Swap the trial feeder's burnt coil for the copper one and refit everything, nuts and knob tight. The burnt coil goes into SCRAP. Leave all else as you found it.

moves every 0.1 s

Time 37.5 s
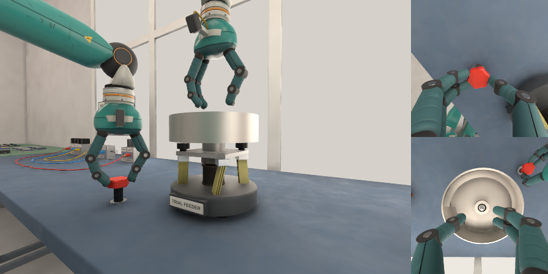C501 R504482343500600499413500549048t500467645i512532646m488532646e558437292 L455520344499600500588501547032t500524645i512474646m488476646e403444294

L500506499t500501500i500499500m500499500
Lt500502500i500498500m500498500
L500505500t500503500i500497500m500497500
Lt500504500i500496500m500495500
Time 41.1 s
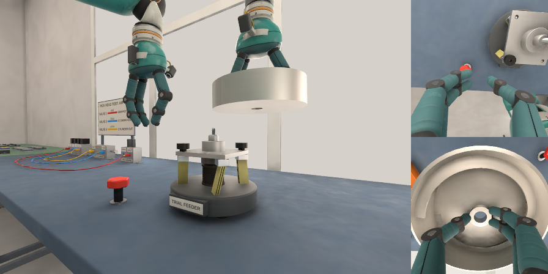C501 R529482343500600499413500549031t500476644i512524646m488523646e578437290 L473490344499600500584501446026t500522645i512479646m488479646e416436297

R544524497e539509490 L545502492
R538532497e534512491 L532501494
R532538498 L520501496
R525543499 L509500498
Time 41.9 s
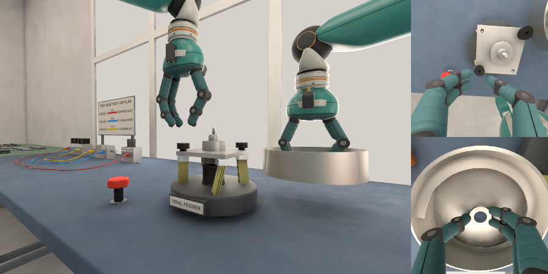C501 R553517342500600498413500549031t500476644i512524646m488523646e601452285 L488490341499600500584500447026t500522645i512479646m488479646e427435300

R508536499501500500500
R505525499
R501515500t500521492i500482494m500483494
R499506500t500507498i500494499m500494499
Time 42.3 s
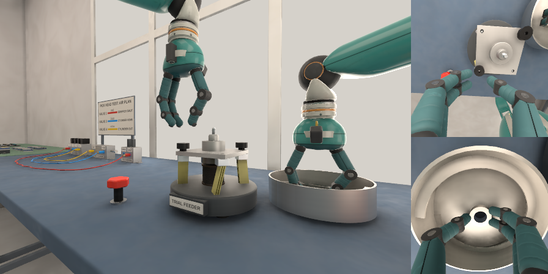C501 R556529342500600499413500549031t500476644i512524646m488523646e603457286 L489490341499600500584500446026t500522645i512479646m488479646e427435300

Rt500499500i500501500m500501500
Rt500498500i500502500m500502500
R500500500t500498500i500503500m500503500
Rt500497500i500504500m500504500
Rt500494500i500505500m500506500
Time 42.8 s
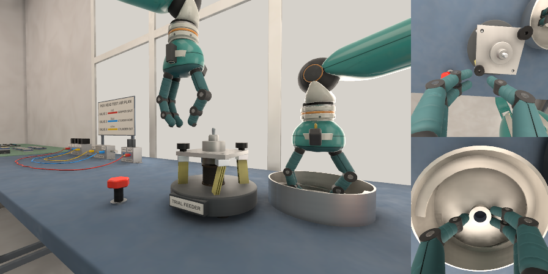C501 R555529342499600499413500549038t500473644i512527646m488527646e602458286 L488490341499600500584500446026t500522645i512479646m488479646e427435300

hold
Rt500496500
R500498499t500498501
R500489499
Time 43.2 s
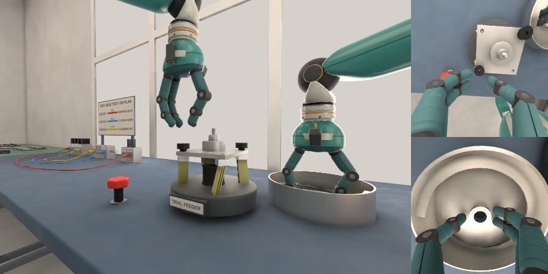C501 R555529342500600499413500549047t500467645i512531646m488531646e602458286 L488490341499600500584500446026t500522645i512479646m488479646e427435300

R500476500
R500458500e498480497
R498444500t500504500i500497500m500496500e494472496
R487443502t500508500i500493500m500493500
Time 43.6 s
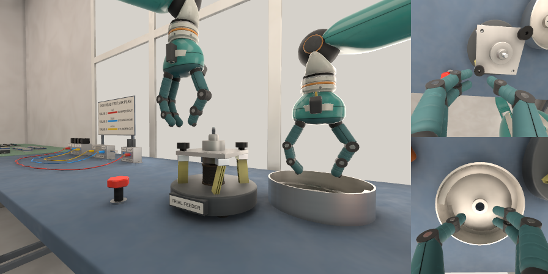C501 R555513342500600499413500549047t500467645i512531646m488531646e602450284 L488490341499600500584500446026t500522645i512479646m488479646e427435300

R474450505t500508498i500494499m500494499
R457462507t500502500i500498500m500498500
R445470510t500504500i500496500m500496500
R440480510i500497501m500497501e446491519
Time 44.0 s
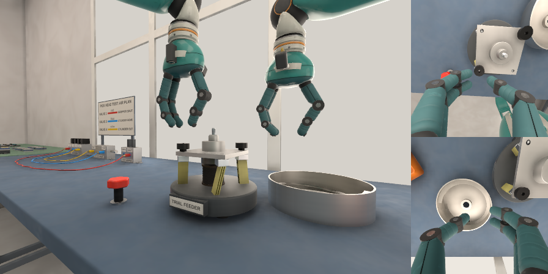C501 R539495345500600499413500549036t500473645i512526646m488526646e588443289 L488490341499600500584501446026t500522645i512479646m488479646e427435300

R444488509m500496501e448494515
R459495507t500503500i500498500m500498500e460497510
R474498505t500515495i500489497m500489497
R488500502t500501500i500498500m500499500
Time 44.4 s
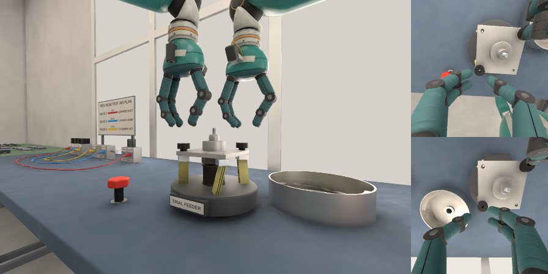C501 R520492348500600499413500549025t500479645i512522646m488521646e570442293 L488490341500600500584500447026t500522645i512479646m488479646e427435300

R496500501t500507498i500494499m500493499
Rt500493503i500503502m500504502
Ri500503501m500503501
R501503500 L500502500
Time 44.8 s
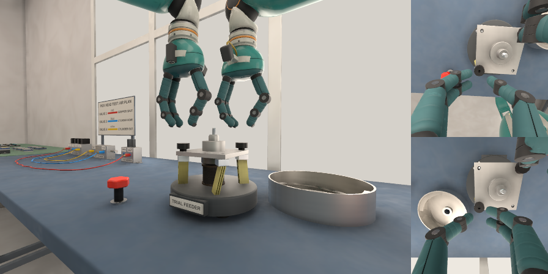C501 R519492348500600500413500549024t500479645i512520646m488520647e569442294 L489490341500600500584500446026t500522645i512479646m488479646e427435300

R501513499 L500512500
R502523499t500499500 L500523500
R501525500 L500526500
R501522501t500505500i500496500m500495500 L501522500t500497500i500504500m500504500
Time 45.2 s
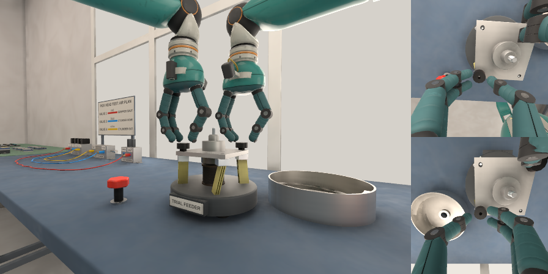C501 R520500348500600500413500549027t500478646i512521647m488521647e571445294 L488499341499600500584500447026t500522645i512479646m488479646e426438301

R500513500i500495500 L500513499
R500506499t500506500i500495500m500495500 L500506499t500496500i500504500m500505500
Ri500495500m500494500 L500501500t500501500i500505500m500505500
Rt500508497i500494498m500494498 Lm500500501
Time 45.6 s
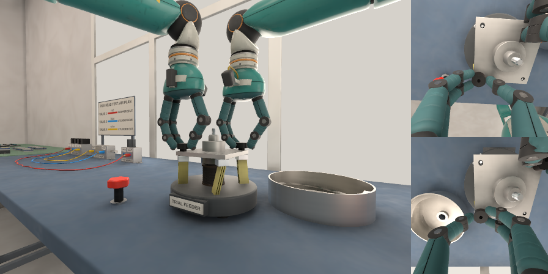C501 R520503348500600500413500549019t500482646i512518647m488517647e572447295 L489502341499600500585501447020t500520645i512483647m488483647e426440302

Rt500522489i500483493m500483493 Lt500494498i500505498m500505498
Rt500533480i500474487m500475487 Lt500478491i500514494m500515494
R500500500t500532481i500475488 Lt500467483i500524488m500525488
Rt500532482i500474488m500476489 Lt500474487i500520491m500520491
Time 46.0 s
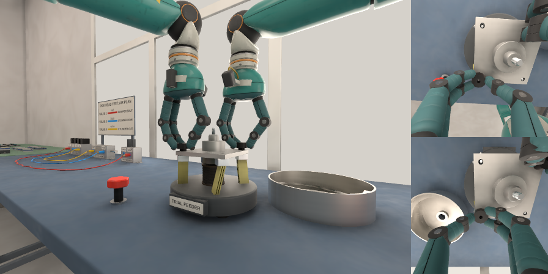C501 R520503348500600500413500549015t500484645i512517646m488515646e572447295 L489502341499600500585500447015t500517644i512485646m488484646e426440302

Rt500533481i500472487m500475488 Li500520491m500521491
Rt500528484i500476489m500479490
Rt500525487i500479491m500482492
hold
L499499499
hold
Lt500474486i500521490m500523489
Lt500470484i500524489m500526488
Lt500467481i500527487m500528486
Lt500466479i500528486m500530485
R499499500500488500500
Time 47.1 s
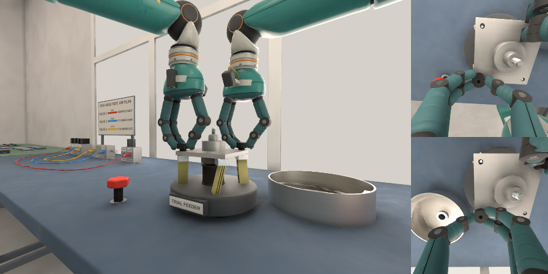C501 R520503348500600500413500549015t500484645i512517646m488515646e572447295 L489502341499600500585501447015t500517644i512486646m488485646e426440302

R500499500500464500500e498502502
R500499500500447499500
R500499500500442499500
R500500500500441499500e498504502
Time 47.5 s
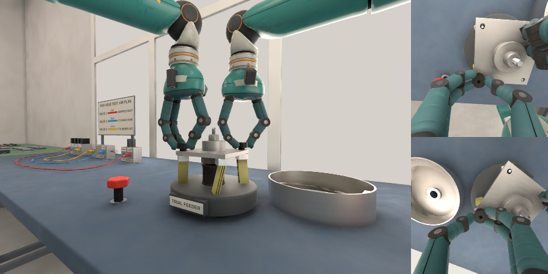C501 R520503348500600499401500485015t500484645i512517646m488515646e572449295 L489502341499600500585501447014t500517644i512487645m488485646e426440302

R500499500500441500500
R500499500500441500500t500526486i500477489m500480491
R500500500500441499500t500530484i500474488m500477490e499504501
R500500500501441499500t500529484m500478490
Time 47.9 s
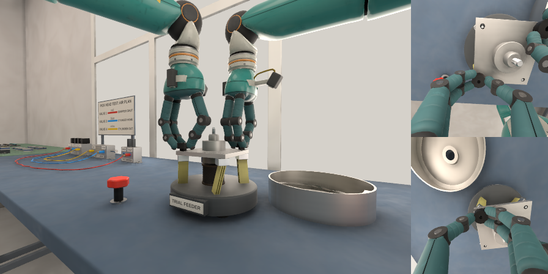C501 R519503349500600499448500415015t500484645i512517646m488515646e571451296 L489502341499600500585501447014t500517644i512487645m488485646e426440302

R500500500501440500500t500527485i500476489m500479491e502502500
R501500500500440500500t500514494i500487496m500489496
R501500500500441499500t500499500i500499500m500499500
R501500500501455500500t500499500i500501500m500501500 L499499499500499500500
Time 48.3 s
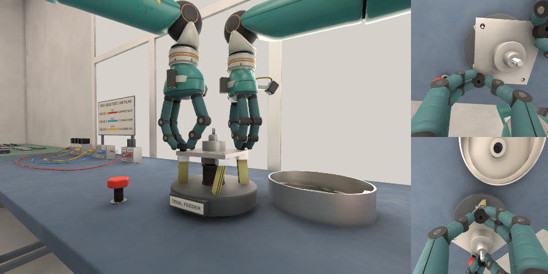C501 R519503348501600500532500405016t500483645i512517647m488515646e571453297 L489502342500600500585501447014t500517644i512487646m488485646e426440302

R501500501501480500500t500498500i500503500m500503500 L499499499500497500500
R502499501500510500500t500498500i500503500m500503500e500495499 L499499499499484500500
R501498501500537500500 L499499499499463499500e501492497
R501498500500553500500i500501499m500501499 L499499500500447500500
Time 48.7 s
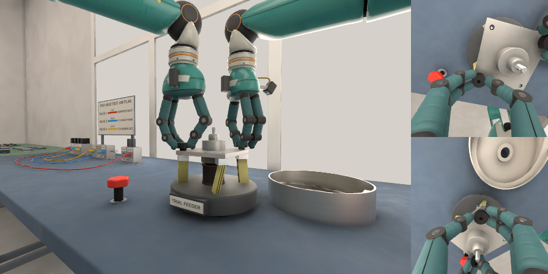C501 R519503349501600500526500403023t500481645i512521647m488520647e572452296 L489502341500600500595500470014t500517644i512487645m488485646e426438302

R501498499500558500500 L499499500500441500500
R501501499500558500500 L499499500500441500500
R500500500500559500500e500495499 L499499500500441500500e503489495
R500500500500559500500 L499499500500441500500
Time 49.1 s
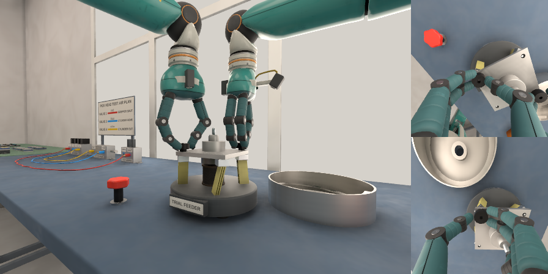C501 R519503348501600500453500412023t500480645i512521646m488520646e572451296 L488502342499600500590501543014t500517644i512487645m488485646e428435300

R501499499500558500500m500499500 L499499500500441499500
R501500499500558500500t500499500i500500501m500500501e501494498 L499499500500441499500t500469482i500523488m500527486e505488495
R500499499500558500500t500498500m500501501 L499499500500442500500t500471484i500521490m500526488
R500500499500559500500t500504501i500497501m500497501 L499499500500442500500t500484494i500511496m500514495
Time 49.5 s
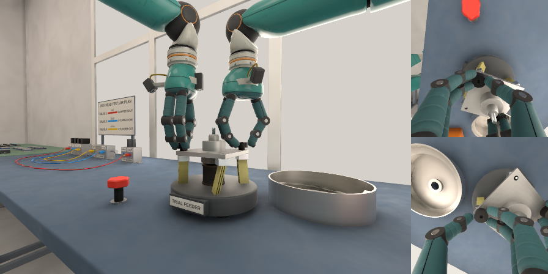C501 R520502348501600499401501488024t500480645i512521646m488520646e572448295 L488502342500600500515500599014t500517644i512487645m488484646e430430298

R500502499500559501500t500504500i500496500m500495500e501494499 L499499500500441500500t500499500i500501500m500501500
R499502499500545501500t500505500i500495500 L499499501500454500500t500502500i500499500m500499500
R499500499500523500500t500505498i500496499m500496499 L500500501500477500500t500503500i500498500m500498500
Rt500516492i500488495m500488495 Li500498499m500499499
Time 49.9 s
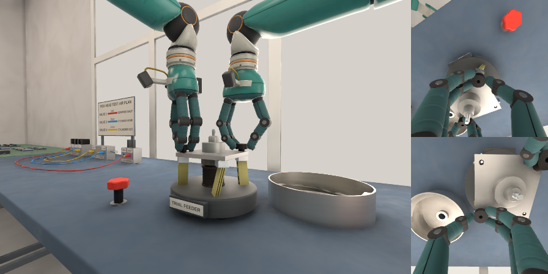C501 R520503348500600499413500549019t500482646i512518647m488517647e572447295 L488502342500600500453500589019t500519645i512484646m488481647e431427297

R500501500t500525487i500481492m500481492 L500500501
Rt500523488m500482492 Lt500499499
R499500500500486500500t500520491i500484494m500485494 L500499500500513500500
R499500500500463500500t500517493i500486495m500488496 L501498500500536500500t500499500
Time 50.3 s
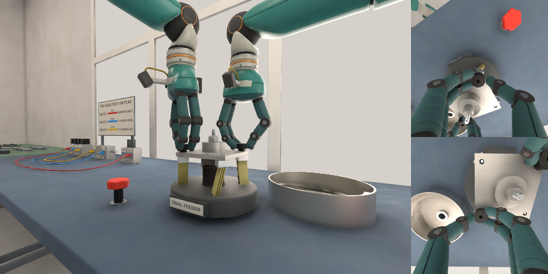C501 R520504348500600499410500543015t500484644i512517646m488515646e572448295 L488502342500600500460500591021t500519644i512482646m488480646e431428297

R499500500500447500500t500515494i500487496m500490497e500503501 L501498500500553500500i500501500
R500500500500441500500t500514494i500488496 L501499500500558500500e496509504
R500500500500441499500t500514495m500491497 L500499500501559500500
R500500500500441499500t500513495i500489496 L501499499501559500500
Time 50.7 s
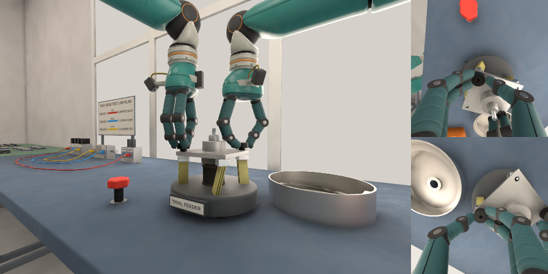C501 R520503348500600500406500465016t500484645i512518646m488515646e572449295 L488501342500600500539500592021t500519644i512483646m488481646e429431299

R500500500500440499500 L500501499500560500500
R500500500500440500500t500513495i500490497m500492497e500504501 L501501499500559500500e497509504
R501501500500441500500 L501500499500559500500
R501500500500441499500t500512495 L501499498500559500500t500499499
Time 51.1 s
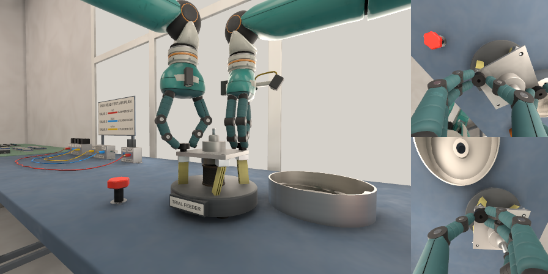C501 R519503349500600500467500405016t500484645i512518646m488515646e572451296 L489501342500600500596500529021t500520645i512483646m488481646e427436300

R501501500500441499500t500506498i500495499m500496499e499502501 L499501499500559500500t500502501i500498501m500504501
R501501500500440500500t500501500i500499500m500499500 L499502499501559500500
R502500500501454500500t500498500i500501500m500501500 L500502499501545500500m500504500
Rt500497500i500503500m500503500 Lt500497499i500503499m500502499
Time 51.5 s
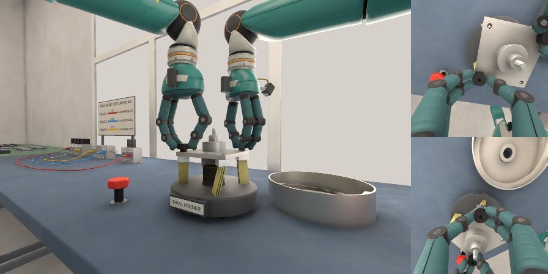C501 R519503348500600500545500411019t500482646i512519647m488516647e572453297 L488502341500600500588500452022t500522645i512481647m488484647e425440302

R502500501500510500500m500503500 L501500500500490500500t500490497i500508498m500506497e502495498
R501499501500537500500t500498500 L501500501499463500500t500486495i500511496m500508496
R501498500500553500500e499495499 L501500501499448500500t500491498i500506499m500505498
R501498500500558500500 L500499501500442500500m500506498
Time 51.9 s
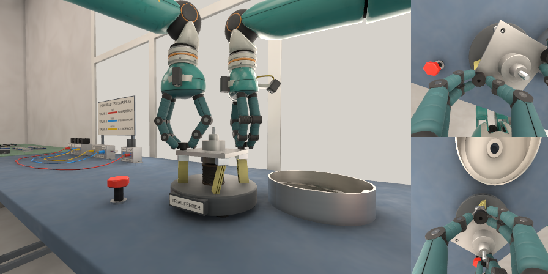C501 R519502349501600501516500401024t500480645i512521647m488520647e572452296 L488501341500600499598500481017t500519645i512484646m488485646e427437301

R501500501500558500500e498493499 L500500501500442500500t500493498
R501502500499559500500i500499500 L499500502500441500500i500506498e504491496
R501499500500559500500 L499500502500442500500
R501499500500559500500 L499500501500441500500t500491497i500507498m500507498
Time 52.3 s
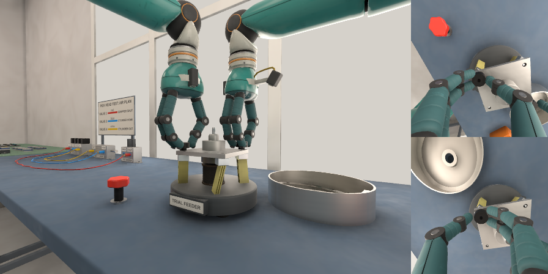C501 R520502349501600499427500431025t500479645i512521647m488520647e571450296 L489501342500600500571500570017t500519645i512484646m488484646e428433300

R500500500500558500500e501494498 L498500501500441500500t500490496i500508497m500508497e505488495
R500500499500558500500 L498500501500441500500t500489496i500509497m500509497
R500500499500559500500t500505500i500495500m500495500 L498500501500442500500t500494498i500504498m500505498
R499503499500559500500e502496499 L498500501499442500500t500501500i500500501m500500501
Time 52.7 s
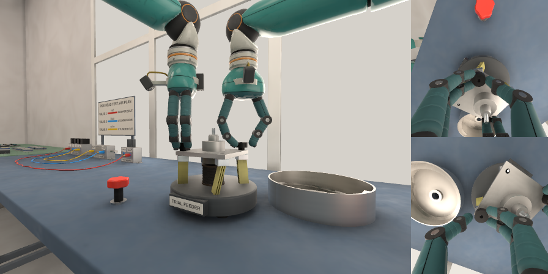C501 R520502348500600499401501511023t500480645i512520647m488519647e572448295 L488501342500600500493500600017t500518645i512484646m488484646e430429298

R499502500500544500500i500499500 L498500500499455500500t500502500i500498500m500498500
R500501500t500502499i500498499m500498499 L498500500500480500500t500503500i500497500m500497500
R500501500500490500500t500506497i500495498m500496498 L499500500500510500500t500503500
R500501501500463500500t500508496i500493497m500495497e501502500 L500499501500537500500t500502500
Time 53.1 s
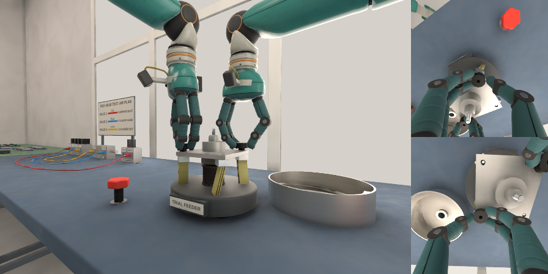C501 R520503348500600499409501541019t500482645i512519647m488516647e572448295 L488501342501600500462500593023t500521645i512482646m488481647e431428297

R500501501500447500500t500507497 L501499501500553500500e497508504
R500500501500442500500t500508497i500491497m500494498 L501499500500558500500i500498500m500499500
R500500501500441500500 L501499499501559500500
R500500501500442500500e501504500 L501500499501558500500
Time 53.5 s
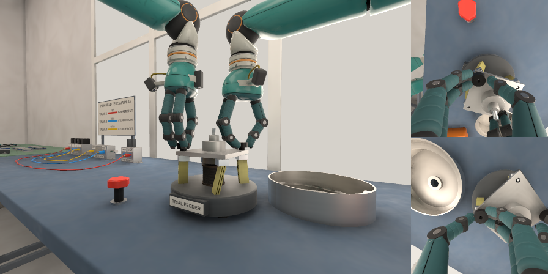C501 R519503348500600499408500462017t500483645i512518646m488516646e572450296 L488501342500600500541500591025t500522645i512480646m488480647e429432299

R500500500500442500500t500507498 L501500499500558500500i500499500m500499500
R500500500500441499500 L501500499500558500500
R500500501500441499500t500508497e500503501 L501500500500559500500e496508503
R500500501500442500500t500510496i500490497m500493498 L500500499501559500500
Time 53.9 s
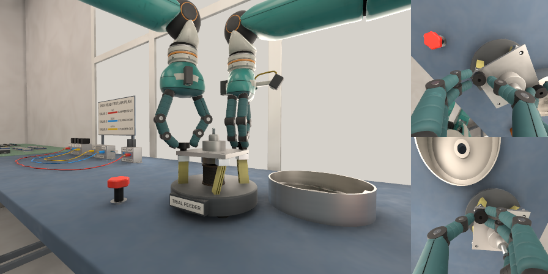C501 R519503349501600500469500405017t500483645i512518646m488516646e571451296 L488501341500600500596500528026t500522645i512479646m488479647e427436301

R501500500501442500500t500505498i500495499m500497499 L500501499501558500500t500496500i500505500m500505500
R501501500501441500500t500499500i500499500m500499500e502502501 L500502499500558500500
R501501501500454500500t500498500i500502500m500502500 L500502499500546501500t500496500m500505500
R501500501500477500500t500497500i500503500m500503500 L500501500500523500500t500499500i500500499m500501500
